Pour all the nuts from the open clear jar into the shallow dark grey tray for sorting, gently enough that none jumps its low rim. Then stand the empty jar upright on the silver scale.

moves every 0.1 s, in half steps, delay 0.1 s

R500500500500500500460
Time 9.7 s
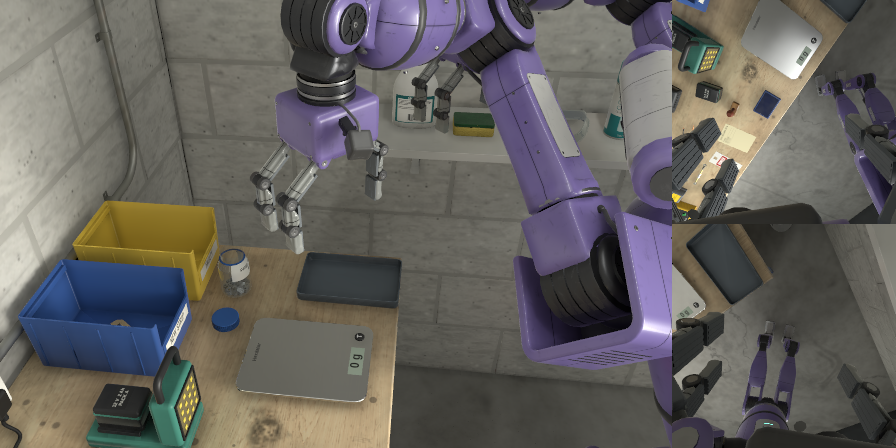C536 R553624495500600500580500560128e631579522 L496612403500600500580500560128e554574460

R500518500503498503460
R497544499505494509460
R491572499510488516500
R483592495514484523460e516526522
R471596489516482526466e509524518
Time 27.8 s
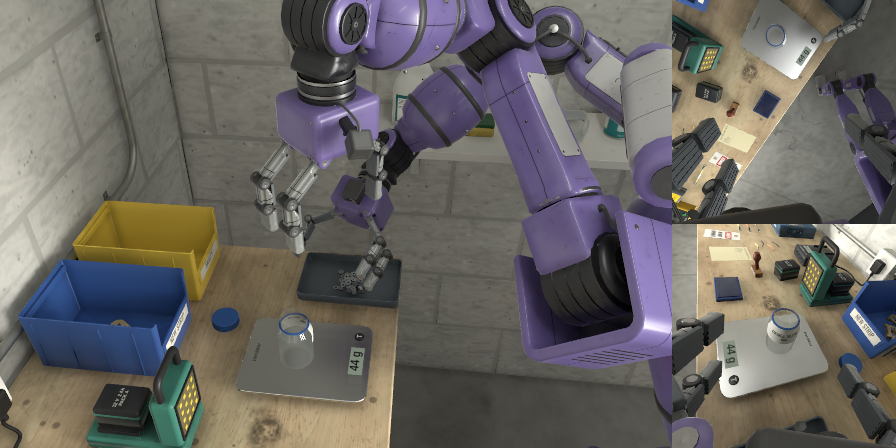C536 R494673449453550427416500555128e593596508 L496612403500600500580500560128e554574460

hold
hold
hold
hold
hold
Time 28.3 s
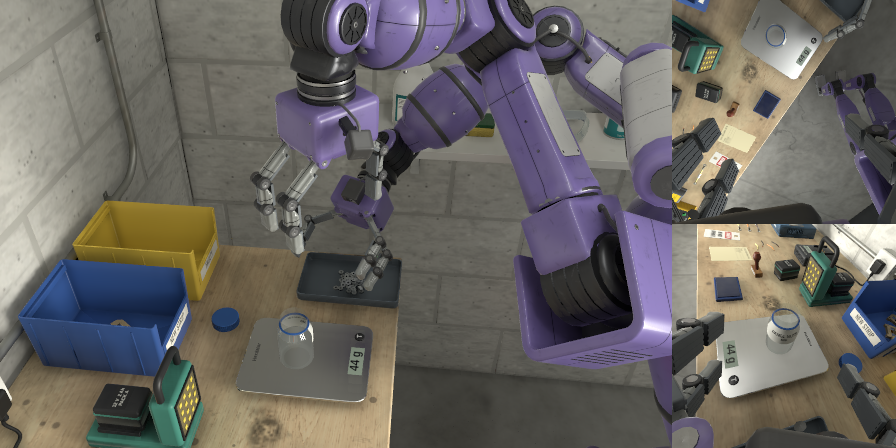C536 R494673449453550427416500555128e593596508 L496612403500600500580500560128e554574460

done
